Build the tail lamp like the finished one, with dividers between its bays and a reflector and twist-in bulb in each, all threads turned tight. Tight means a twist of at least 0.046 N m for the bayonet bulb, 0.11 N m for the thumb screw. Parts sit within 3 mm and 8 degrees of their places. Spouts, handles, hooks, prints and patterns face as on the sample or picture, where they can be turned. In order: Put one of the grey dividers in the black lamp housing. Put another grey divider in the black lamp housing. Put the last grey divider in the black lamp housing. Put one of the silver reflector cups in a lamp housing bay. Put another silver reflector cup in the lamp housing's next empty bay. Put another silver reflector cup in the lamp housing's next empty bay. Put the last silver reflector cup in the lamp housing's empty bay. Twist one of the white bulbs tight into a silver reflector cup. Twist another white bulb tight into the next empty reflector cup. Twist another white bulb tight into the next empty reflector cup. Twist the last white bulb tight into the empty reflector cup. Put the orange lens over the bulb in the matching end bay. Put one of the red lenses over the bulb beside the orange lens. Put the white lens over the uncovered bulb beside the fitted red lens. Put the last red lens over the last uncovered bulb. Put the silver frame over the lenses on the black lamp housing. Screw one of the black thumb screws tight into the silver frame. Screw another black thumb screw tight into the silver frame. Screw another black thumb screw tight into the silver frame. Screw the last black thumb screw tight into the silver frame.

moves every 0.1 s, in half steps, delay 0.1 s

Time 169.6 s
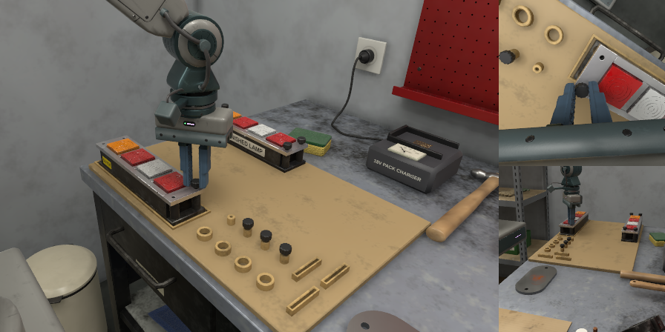C529 R482587394500600500402500519017e421478357

hold
hold
R500500500500474500500
R500500500499432502500
R500500500497398500500
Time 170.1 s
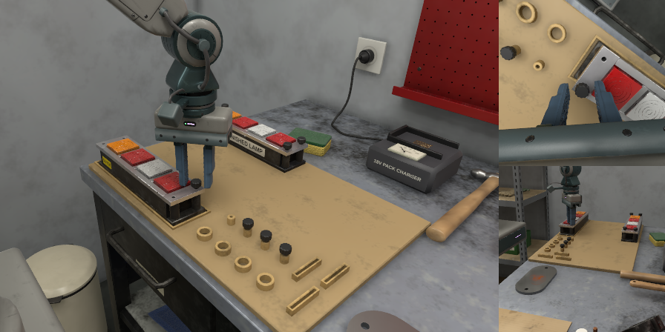C529 R482587394500600501400500507030e421478356

R502500501498386499500e537480475
R500498500500384500500
R500498500499384502500
R500498500499382502500
R500500500499382502500
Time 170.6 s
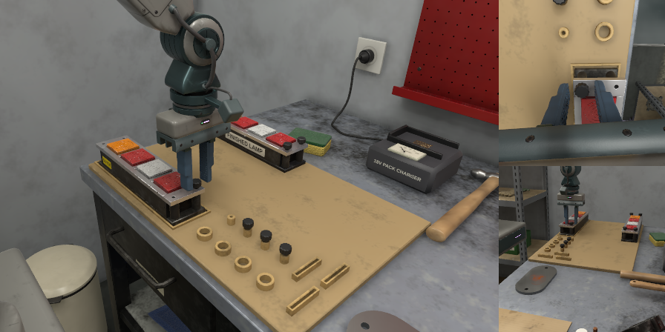C529 R482587394500600500440500420030e431472349

R500500500499384502500
R500500500500384500500e524494485
R499500502500384500500
R498500499498384499500
R500498500497384500500
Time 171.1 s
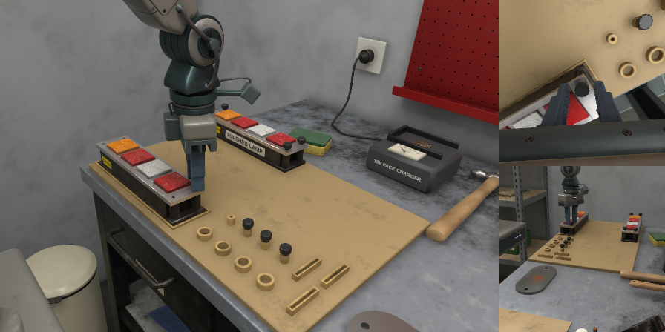C529 R482587394500600500538500408030e439470345

R500500500499384502500
R500500500499384502500
R501500498500384500500
R500500500500384500500
R500500500500384500500e513498493
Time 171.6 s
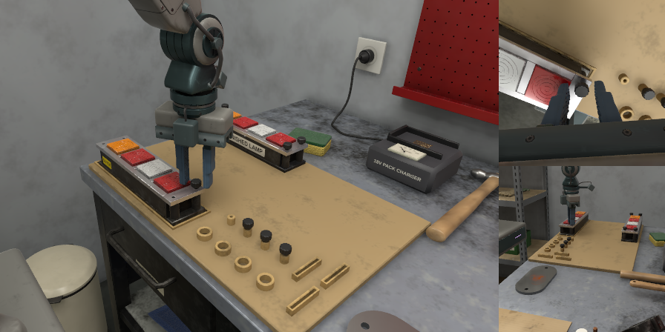C529 R482587394500600500599500485030e445469341

R500500500498384499500
R498500499498384499500
R500500500499384502500
R500500500499384502500
R500500500500382500500
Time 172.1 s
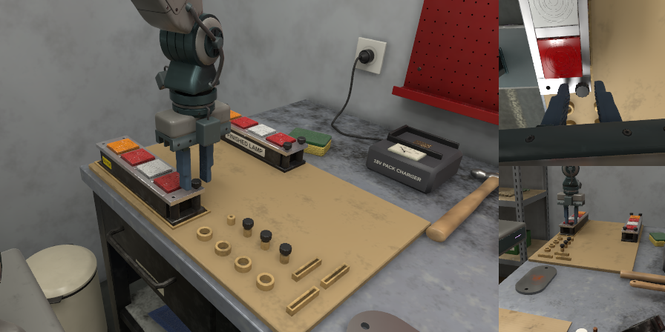C529 R482587394500600500564500576030e450468339

R498500499500382500500
R500500500500384500500e511500496
R502500501500384500500
R500500500500384500500
R501500498500384500500
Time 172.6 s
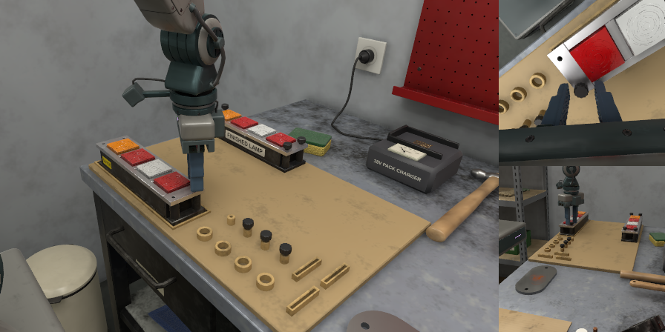C529 R482587394500600500458500591030e454468337

R500500500500408500500
R500500500500452500500
R500500500500486500500
hold
R500500500500500500480
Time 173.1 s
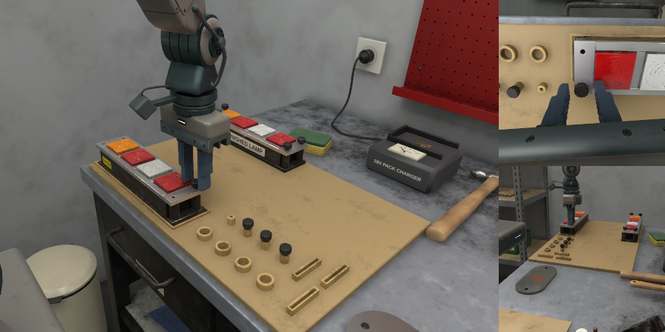C529 R482587394500600500424500565030e456468336

hold
hold
hold
R500500500500526500500
R500500500500570500500
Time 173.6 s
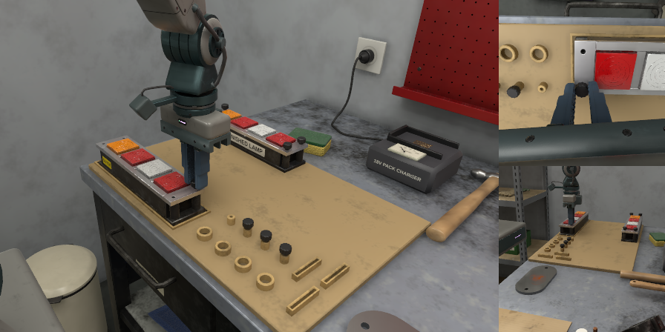C529 R482587394500600500425500566016e456468336

R500500500500602500490
R500500500500614500500
R500500500500616500500
R500500500500618500500e479500511
R500500500501616498500
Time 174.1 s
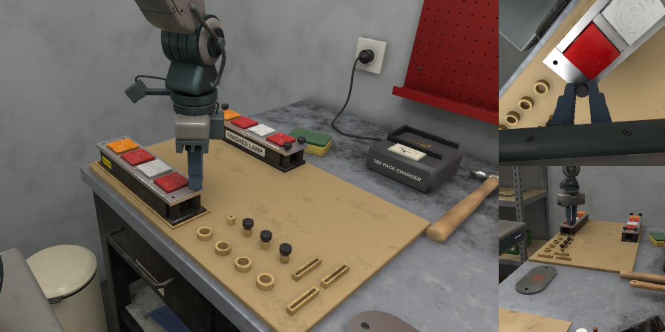C529 R482587394500600500506500600016e453468337

R500500500501616498500
R500500500503616500500
R500500500502618501500
R500500500502618501500
R500500500500616500500
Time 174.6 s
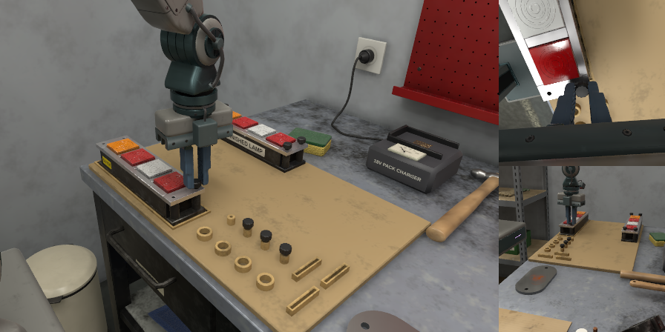C529 R482587394500600500589500546016e449468340

R500500500501616498500e476502512
R500500500501616498500
R500500500501616498500
R500500500501616498500
R500500500501616498500
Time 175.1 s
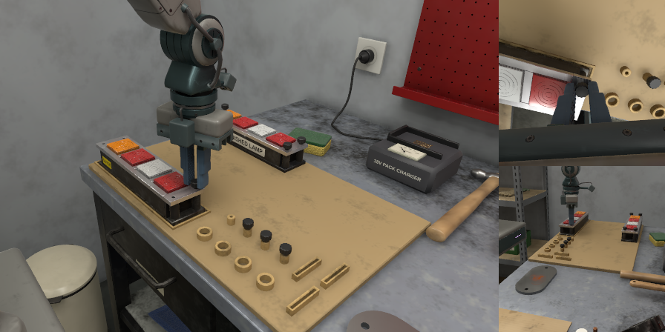C529 R482587394500600500585500448016e444469342

R500500500501616498500
R500500500501618498500e471508515
R500500500501618498500
R500500500501616498500
R500500500503616500500
